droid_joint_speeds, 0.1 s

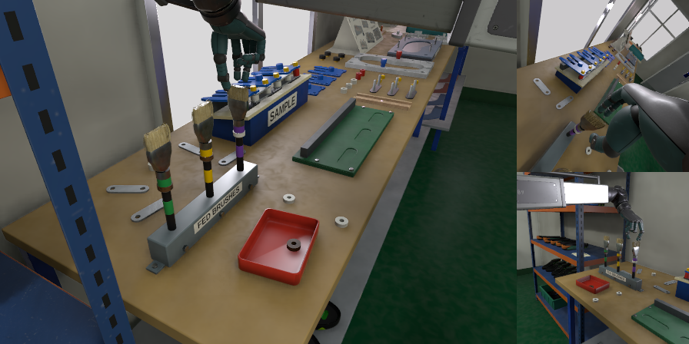R joints -6 95 209 -37 -95 88, 755 -36 262, 0 0 -100, 7 -100 0, 42, tips 15 19 121, 23 76 123, 6 76 123, -9 31 78, -18 33 70. Torso joints 702. Camera 382 533 480, 42 -74 -53, -87 -49 0

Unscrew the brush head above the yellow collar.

[-0.03, 0.04, -0.076, 0.05, 0.37, -0.58, 0.54, 0.000, 0.000, 0.000, 0.000, 0.000, 0.000, 0.000, 0.000, 0.000, 0.000, 0.000, 0.000, 0.000, 0.000, 0.000, 0.000]
